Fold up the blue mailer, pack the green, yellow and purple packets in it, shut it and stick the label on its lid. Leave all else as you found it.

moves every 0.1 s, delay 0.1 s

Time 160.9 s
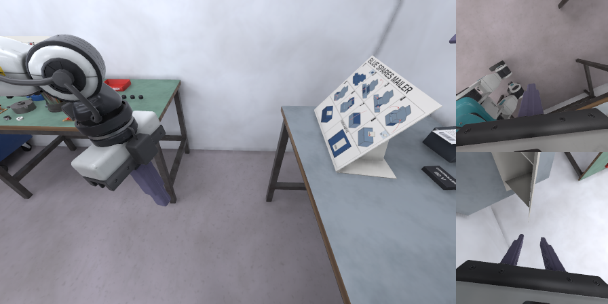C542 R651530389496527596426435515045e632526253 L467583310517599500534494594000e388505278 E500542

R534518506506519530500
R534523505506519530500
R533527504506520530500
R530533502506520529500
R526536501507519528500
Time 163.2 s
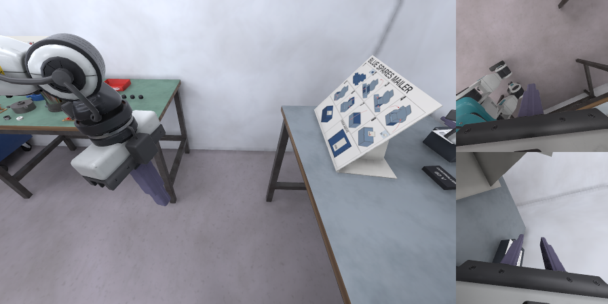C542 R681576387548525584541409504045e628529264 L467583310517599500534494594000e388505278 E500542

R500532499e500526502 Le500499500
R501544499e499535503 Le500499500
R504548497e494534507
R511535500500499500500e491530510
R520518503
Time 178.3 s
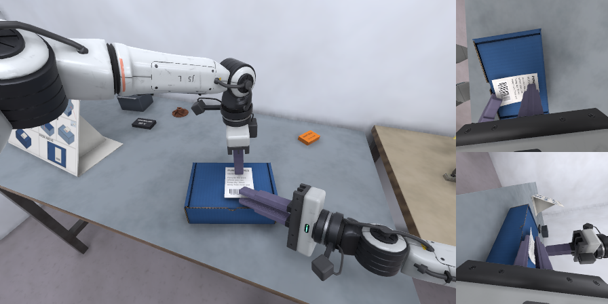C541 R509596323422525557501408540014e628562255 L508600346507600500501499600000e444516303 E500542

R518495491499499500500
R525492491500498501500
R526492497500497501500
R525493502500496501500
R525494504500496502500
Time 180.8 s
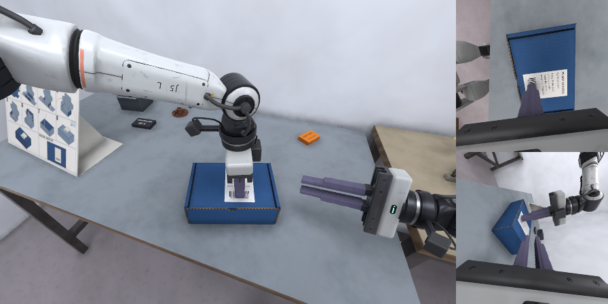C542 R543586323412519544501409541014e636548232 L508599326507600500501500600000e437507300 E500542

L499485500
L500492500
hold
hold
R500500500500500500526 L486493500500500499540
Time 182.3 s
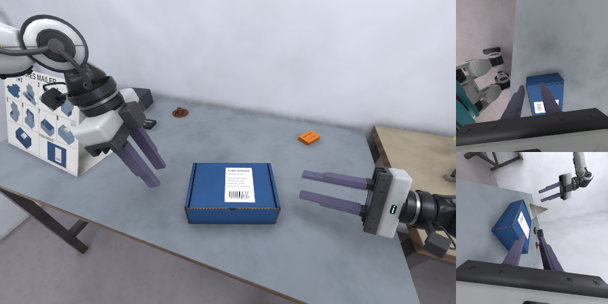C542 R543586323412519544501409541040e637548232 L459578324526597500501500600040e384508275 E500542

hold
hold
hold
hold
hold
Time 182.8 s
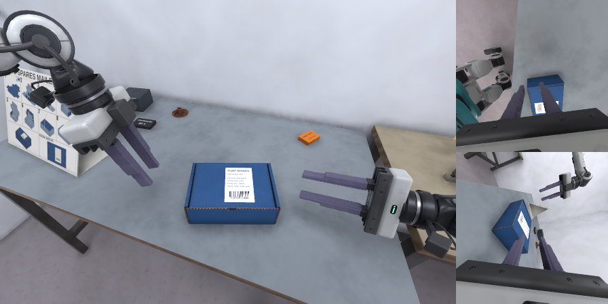C542 R543586323412519544501409541040e636548232 L458578324526597500501500600040e384508275 E500542

hold
hold
hold
hold
hold
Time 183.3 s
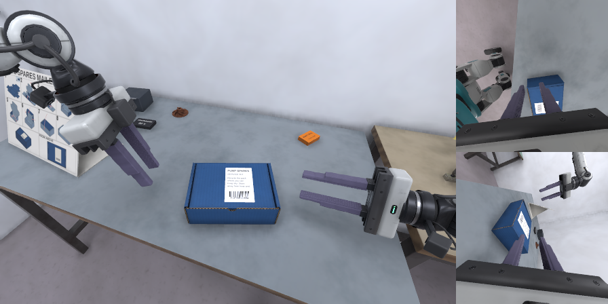C542 R543586323412519544501409541040e636548232 L458578324526597500501500600040e384508275 E500542

done
